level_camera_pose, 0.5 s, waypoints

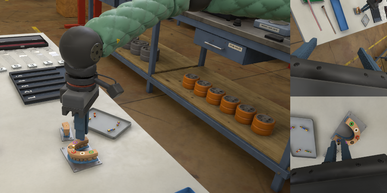R -114 405 583, 0 100 0, -16 0 -99, 13. L 367 200 239, -66 68 33, 4 -40 91, 110. Camera 1255, 4 45 89, 100 -9 0
R471601396500600500484500401013 L592550310434568533504460591110

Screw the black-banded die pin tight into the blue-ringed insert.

R472601396500600500567500426009 L592550310434567533504460591110
